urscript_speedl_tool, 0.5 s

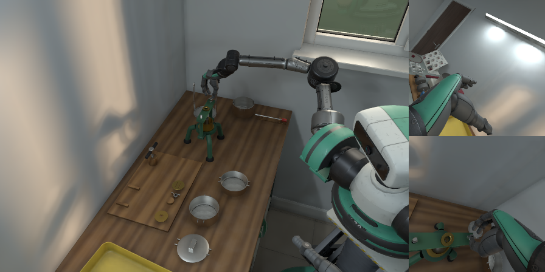R 27 820 1252, 1 100 1, -67 0 75, 21, tips 15 30 124, 24 66 125, 6 65 125, -10 40 66, -21 39 59. L 126 529 306, -73 4 68, 68 15 72, 96, tips 15 12 123, 21 -106 124, 4 -106 125, -13 -107 122, -28 -104 102. Base. Camera 1068, 0 64 76, 100 0 0

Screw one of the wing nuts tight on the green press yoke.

speedl(in_tool([0.003, -0.004, -0.015, -0.01, 0.00, -0.97]), a=5) # right
rq_move(197) # right
set_thumb([0.000, -0.010, 0.001]) # right
set_index([0.000, -0.002, 0.000]) # right
set_middle([0.000, 0.000, 0.001]) # right
set_ring([0.001, 0.000, 0.001]) # right
set_little([0.000, 0.000, 0.001]) # right
speedl(in_tool([0.000, 0.000, 0.000, 0.00, 0.00, 0.00]), a=5) # left
rq_move(0) # left
set_thumb([0.000, 0.000, 0.000]) # left
set_index([0.000, 0.000, 0.000]) # left
set_middle([0.000, 0.000, 0.000]) # left
set_ring([0.000, 0.000, 0.000]) # left
set_little([0.000, 0.000, 0.000]) # left
set_base([0.000, 0.000, 0.000])
